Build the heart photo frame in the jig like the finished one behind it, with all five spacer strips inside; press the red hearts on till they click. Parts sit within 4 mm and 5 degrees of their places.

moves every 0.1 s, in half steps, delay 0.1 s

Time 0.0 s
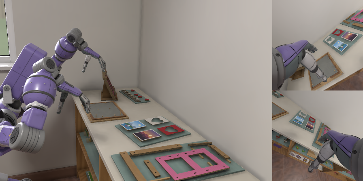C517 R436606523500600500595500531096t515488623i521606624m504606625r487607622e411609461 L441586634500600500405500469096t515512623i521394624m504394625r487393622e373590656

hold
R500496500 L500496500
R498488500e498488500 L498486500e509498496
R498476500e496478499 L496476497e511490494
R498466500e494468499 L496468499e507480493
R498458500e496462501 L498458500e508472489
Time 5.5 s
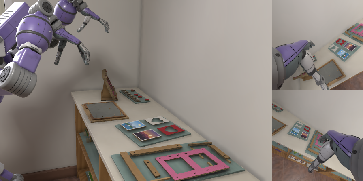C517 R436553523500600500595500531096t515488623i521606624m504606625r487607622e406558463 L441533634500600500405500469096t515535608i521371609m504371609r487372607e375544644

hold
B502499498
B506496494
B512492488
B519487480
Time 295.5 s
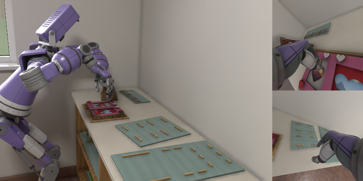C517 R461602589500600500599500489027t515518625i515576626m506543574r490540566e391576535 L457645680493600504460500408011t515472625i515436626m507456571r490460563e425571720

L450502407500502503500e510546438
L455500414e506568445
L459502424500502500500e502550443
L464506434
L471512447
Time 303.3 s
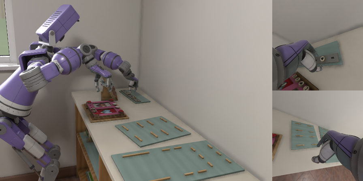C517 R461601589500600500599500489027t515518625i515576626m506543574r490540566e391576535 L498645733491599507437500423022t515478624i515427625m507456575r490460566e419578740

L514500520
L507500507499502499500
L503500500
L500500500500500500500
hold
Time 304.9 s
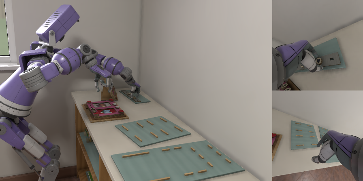C517 R461602589500600500599500489027t515518625i515576626m506543574r490540566e391576535 L501657738492599507432500427022t515478624i515427625m507456575r490460566e419585738

Lt500498500i500502500
Lt500496500i500504500
Lt500496500i500504500
Lt500496500i500504500
Lt500496500i500504500
Lt500496500i500504500
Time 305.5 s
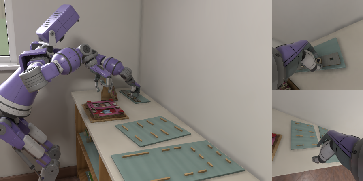C517 R461602589500600500599500489027t515518625i515576626m506543574r490540566e391576535 L501657738492599507432500427014t515473624i515432625m507456574r490460566e419585739

Lt500496500i500504500
Lt500501500i500505500
Lt500497499i500503499m499500499
Lm500500498r500500498
L500502500t500495499i500504499m500500497
Lm500500497r500500497
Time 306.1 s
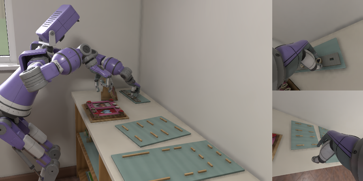C517 R461602589500600500599500489027t515518625i515576626m506543574r490540566e391576535 L501657738492599507432500427012t515472624i515434625m506456574r490460566e419585739

hold
hold
L500480500
L496458496
L480444481500502500500e488454524
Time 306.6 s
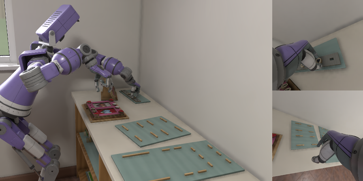C517 R461602589500600500599500489027t515518625i515576626m506543574r490540566e391576535 L501656738492599507432500427012t515472624i515434626m506456571r490460563e419585739

L458450460
L441466440
L430484426500502500500
L424496423e490480513
L421500421499502501500
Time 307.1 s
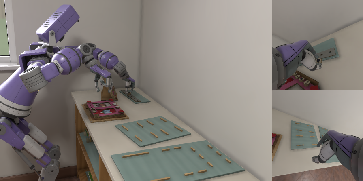C517 R461602589500600500599500489027t515518625i515576626m506543574r490540566e392576535 L489645726493599508430501428012t515472624i515434626m506456571r490460563e415575746

L422500422
L422502419499502501500
L422502419e511498483
L424502421500502503500e518496470
L422502419500504503500e521500464
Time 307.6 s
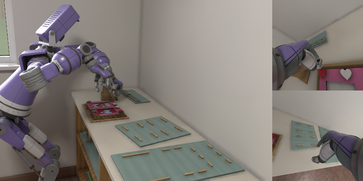C517 R461602589500600500599500489027t515518625i515576626m506543574r490540566e392576535 L468645705494600507429500429012t515472624i515434626m506456571r490460563e416573745

L421500418e522504460
L422500419499502501500e525504449
L424502421e527486435
L427502426500502500500e526486430
L432500432501502501500e522502440
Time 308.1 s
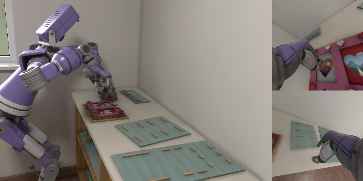C517 R461602589500600500599500489027t515518625i515576626m506543574r490540566e392576535 L447645683493600507427500431012t515472624i515434626m506456571r490460563e422572732

L443504441e518516445
L455512454e513518452
L473520471499502501500e508518466
L488526486
L496522496
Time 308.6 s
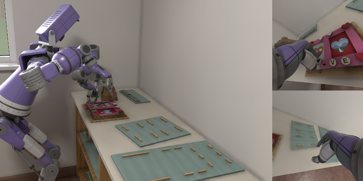C517 R461602589500600500599500489027t515518625i515576626m506543574r490540566e391576535 L432647669493599508427500432012t515472624i515434626m506456571r490460563e426575718

L499510499
hold
L500500500
hold
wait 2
L500502497501500496500
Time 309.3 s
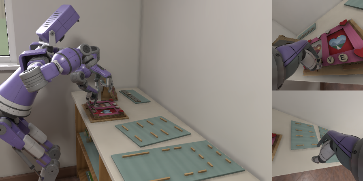C517 R461602589500600500599500489027t515518625i515576626m506543574r490540566e392576535 L432650669493599507426500432012t515472624i515434626m506456571r490460563e426577717

L500504494503502494500
L499506496501502496500
L499506499
L500506500
L500506500
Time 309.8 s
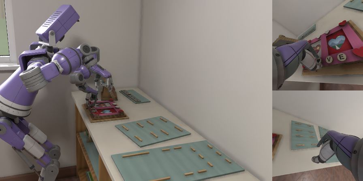C517 R461602589500600500599500489027t515518625i515576626m506543574r490540566e392576535 L432651668496600508426503433012t515472624i515434626m506456571r490460563e427578715

L500504500
L500504500
hold
hold
hold
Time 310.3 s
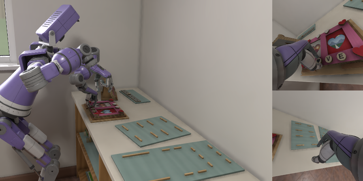C517 R461602589500600500599500489027t515518625i515576626m506543574r490540566e391576535 L432653668496600508426502433012t514472624i515434626m506456571r490460563e427578715

hold
hold
L500502500t500498500i500502500
L500504500t499500500i500501500
L500504500t500501500i500499500
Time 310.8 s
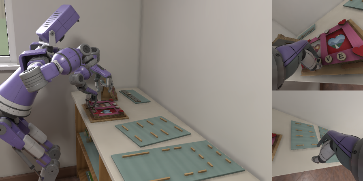C517 R461602589500600500599500489027t515518625i515576626m506543574r490540566e391576535 L432653668496600508426502433012t514472624i515434626m506456571r490460563e427578715

Lt500502500i500498500
Lt500502500i500497500
Lt500503500i500497500
Lt501505500i500495500m500500502r500500501
Lt501504500r500500502
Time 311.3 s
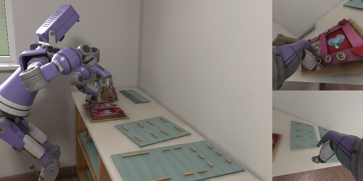C517 R461602589500600500599500489027t515518625i515576626m506543574r490540566e391576535 L432653668496600508426502433017t514475624i515431626m506456571r490460563e427579715

Lm500500502r500500503
L500496500m500500502
L500482500
L500468500
L500464500e499472504
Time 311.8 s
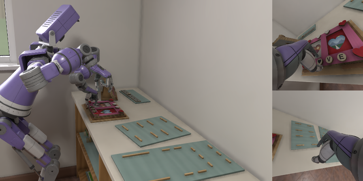C517 R461602589500600500599500489027t515518625i515576626m506543574r490540566e391576535 L432651668496600508426503433022t515479624i515427626m506456574r490460566e427578715

L500468500e499464501
L500482500e499474496
hold
L500500500
hold
hold
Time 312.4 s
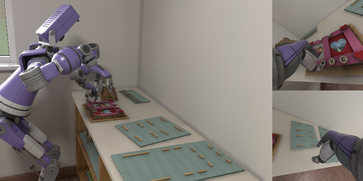C517 R461602589500600500599500489027t515518625i515576626m506543574r490540566e391576535 L432645668496600508426502433022t515479624i515427626m506456574r490460566e426572715

Le498472487
Le497444475
Le492434470
Le488432463
Le487442465
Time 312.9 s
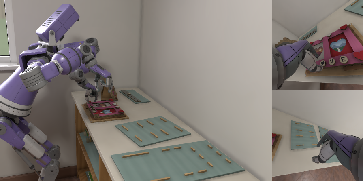C517 R461602589500600500599500489027t515518625i515576626m506543574r490540566e391576535 L432645668496600508426503433022t515479624i515427626m506456574r490460566e425562711

hold
hold
hold
L516500512500498500500e502508521
L534500528500496500500e502518544
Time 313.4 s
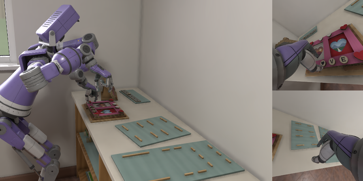C517 R461601589500600500599500489027t515518625i515576626m506543574r490540566e392576535 L432645668496600508426503433022t515479624i515427626m506456574r490460566e424555707

L549500542500494500500e499522558
L560500553500492500500e497530567
L569500558500490500500
L576500565500488500500
L579500568500488500500e488524558
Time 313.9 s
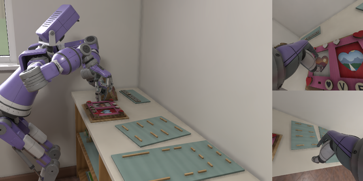C517 R461601589500600500599500489027t515518625i515576626m506543574r490540566e391576535 L448645681495600508431502428022t515479624i515427626m506456574r490460566e423560722

L577500570500486500500e489530551
L573500571500486500500e491518536
L573498574500486500500e491506527
L566498578500486500500e489504528
L558500584500488500500e491506527
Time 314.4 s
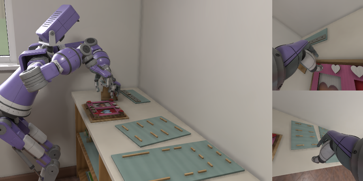C517 R461602589500600500599500489027t515518625i515576626m506543574r490540566e391576535 L469645701492599507441501419022t515479624i515427626m506456574r490460566e420565733

L551500588499488499500
L545500591499486499500
L537500597501486499500
L530500596501486499500e489506523
L528498600500486500500
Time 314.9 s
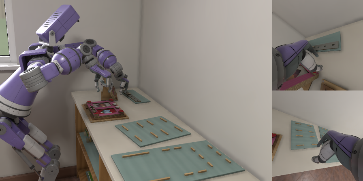C517 R461602589500600500599500489027t515518625i515576626m506543574r490540566e391576535 L481645726491599505452501412022t515479624i515427626m506456574r490460566e417568741

L526498597500488500500
L523500592500490500500
L521500585500490500500
L518500570501492499500
L516500561501494499500e500508500
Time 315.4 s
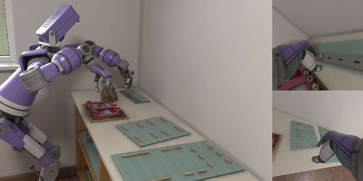C517 R461601589500600500599500489027t515518625i515576626m506543574r490540566e392577535 L488645750490599504462500408022t515479624i515427626m506456574r490460566e415571747

L513500549500496500500e504506496
L509498537500496500500
L505500518
L503498508
L501500501
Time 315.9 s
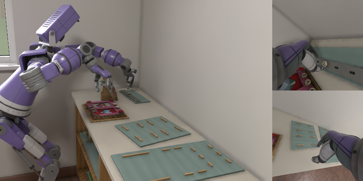C517 R461602589500600500599500489027t515518625i515576626m506543574r490540566e392576535 L491645760490599503465500406022t515479624i515427626m506456574r490460566e415574746

hold
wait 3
L500520500500494500500
L500540500500490500500
L501548499500490500500
L501544499
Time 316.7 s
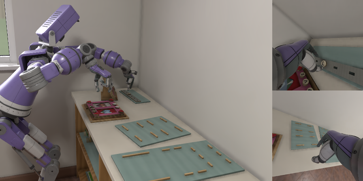C517 R461602589500600500599500489027t515518625i515576626m506543574r490540566e392576535 L491649761490599503469500405022t515479624i515427626m506456574r490460566e416577745

L499536499500496500500
L499528501
L500516500
hold
Li500501499
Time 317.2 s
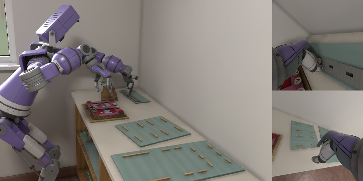C517 R461601589500600500599500489027t515518625i515576626m506543574r490540566e392576535 L491657760490599503472500404022t515479624i515427626m506456574r490460566e418583742

hold
Lt501497500i500505500
Lt501495500
Li500504500
Lt500495500i500506500
Lt500496500i500507500
L499504499500500500500t500495500
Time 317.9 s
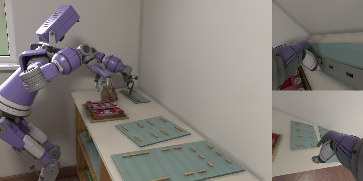C517 R461602589500600500599500489027t515518625i515576626m506543574r490540566e392576535 L491657761490599503472500404015t515473624i515431626m506456574r490460566e418583742

Lt500501500i501509499
Lt500501500i501510499
Li501510499
Lt501494499i501505499
Lm500500498r500500499
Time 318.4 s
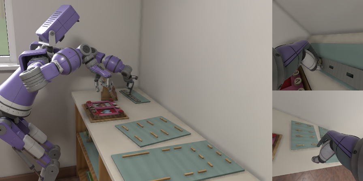C517 R461602589500600500599500489027t515518625i515576626m506543574r490540566e392576535 L491657761490599503472501404013t515475625i515437627m506456574r490460566e418583742

Lt501493499i501505498m500500497r500500498
Lr500500497
Lt500495499m500500498
hold
L500500497
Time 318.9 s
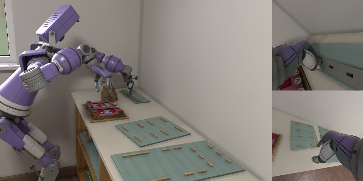C517 R461602589500600500599500489027t515518625i515576626m506543574r490540566e392576535 L491657761490599503472500404012t515473625i515436626m507456571r490460563e418583742

L500482497
L501460496500502500500
L507446476500504500500e503460497
L513446449500504500500
L520462419500506500500
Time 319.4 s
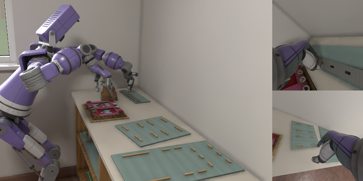C517 R461601589500600500599500489027t515518625i515576626m506543574r490540566e392576535 L492649757490599503470500404012t515473625i515436626m507456571r490460563e417578743

L517486399499508501500
L503498391500508500500
L484500393500508500500e511484474
L465498402500508500500e503476489
L446500406500508500500e500476497
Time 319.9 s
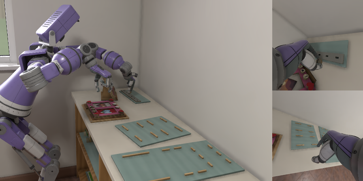C517 R461602589500600500599500489027t515518625i515576626m506543574r490540566e392576535 L492645730491599504464501407012t515473625i515436626m507456571r490460563e421573734

L434500416500508500500e493474507
L424502426499508501500e492478511
L417500442499508501500e490478516
L416500457499508501500e490484519
L423500473e488486519
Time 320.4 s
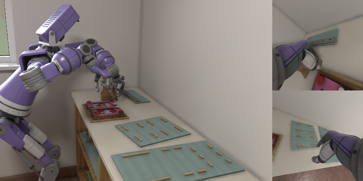C517 R461602589500600500599500489027t515518625i515576626m506543574r490540566e392576535 L472645710492600505456501410012t515473625i515436626m507456571r490460563e420567736

L433500483499504501500e489488514
L443502490
L459500494500502503500
L477498495
hold
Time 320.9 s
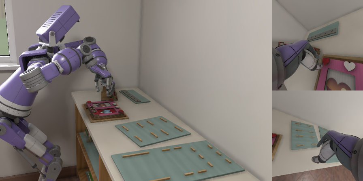C517 R461601589500600500599500489027t515518625i515576626m506543574r490540566e392577535 L456645706492600505453501412012t515473625i515436626m507456571r490460563e417564740

hold
hold
B499499501
B494494503
B488487507
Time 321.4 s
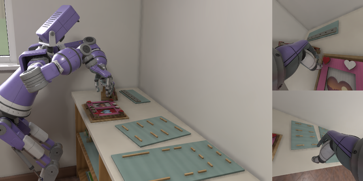C517 R461602589500600500599500490027t515518625i515576626m506543574r490540566e392577535 L456645706491599505453500411012t515473625i515436626m507456571r490460563e417564740

B482480511
B477474514
B473469516
B471467517
B470466518
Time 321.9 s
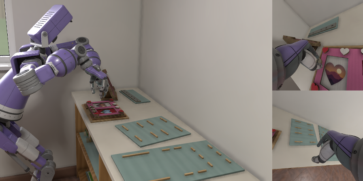C517 R456602579500600500600500494027t515518625i515576626m506543574r490540566e390577523 L445645696491599505458500409012t515473625i515436626m507456571r490460563e406564730

B469466519
B472469517
B475472515
B479476513
B483481511
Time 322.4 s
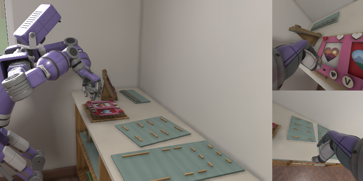C517 R449602566500600500600500501027t515518625i515576626m506543574r490540566e387577506 L431645682490599504464500407012t515473625i515436626m507456571r490460563e390564713

B489488507
hold
hold
hold
hold
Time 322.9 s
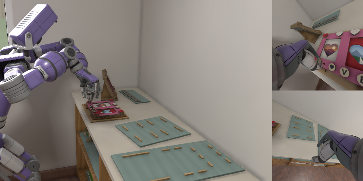C517 R448602563500600500600500503027t515518625i515576626m506543574r490540566e387577500 L428645678490599504465500406012t515473625i515436626m507456571r490460563e385564707

hold
hold
hold
L500512500
L500522497
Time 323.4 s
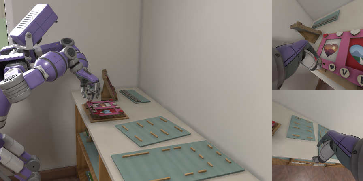C517 R448602563500600500600500503027t515518625i515576626m506543574r490540566e387577500 L428645678490599504465500406012t515473625i515436626m507456571r490460563e385564707

L500524497
L500520497
L500514500
L500508500
hold
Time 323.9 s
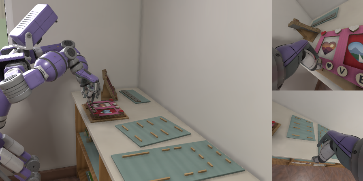C517 R448602563500600500600500503027t515518625i515576626m506543574r490540566e387577500 L428651678490599504465500406012t515473625i515436626m507456571r490460563e386567706

hold
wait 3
L501500502500498497500
L500502503500496497500
L500506503
L501506502
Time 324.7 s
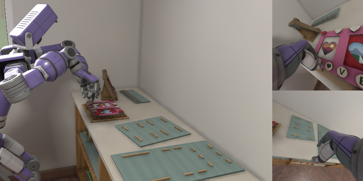C517 R448602563500600500600500503027t515518625i515576626m506543574r490540566e387577500 L428651678492600504467501406012t515473625i515436626m507456571r490460563e386568706

L500506500
L500506500
L500504500
L500504500
hold
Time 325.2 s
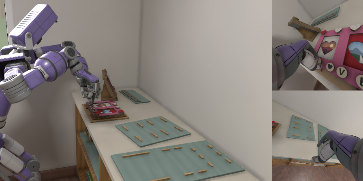C517 R448602563500600500600500503027t515518625i515576626m506543574r490540566e387577500 L428653678491600504467501406012t515473625i515436626m507456571r490460563e387569706

hold
hold
hold
hold
hold
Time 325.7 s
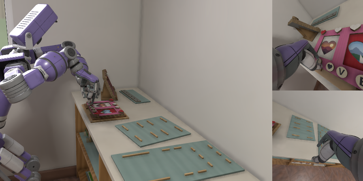C517 R448602563500600500600500503027t515518625i515576626m506543574r490540566e387577500 L428653678491600504467501406012t515473625i515436626m507456571r490460563e387569706

hold
hold
hold
hold
hold
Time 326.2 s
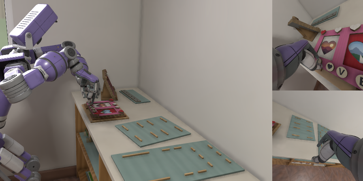C517 R448602563500600500600500503027t515518625i515576626m506543574r490540566e387577500 L428653678492600504467501406012t515473625i515436626m507456571r490460563e387569706

hold
hold
hold
hold
hold
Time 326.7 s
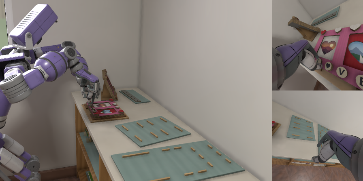C517 R448602563500600500600500503027t515518625i515576626m506543574r490540566e387577500 L428653678492600504467501406012t515473625i515436626m507456571r490460563e387569706

hold
hold
L500502500t501497500i500503500
L500504500t499500500i500501500
L500504500t500501500i500499500
Lt500502500i500498500
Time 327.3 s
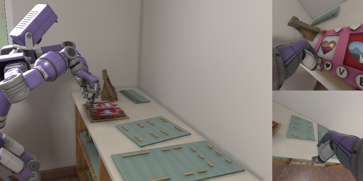C517 R448602563500600500600500503027t515518625i515576626m506543574r490540566e387577500 L428653678492600504467501406012t515473625i515436626m507456571r490460563e387569706

Lt500502500i500497500
Lt500503500i500497500
Lt500508499i500491499m500500501r500500501
Li500491499m500500502r500500502
Lt501507499r500500503
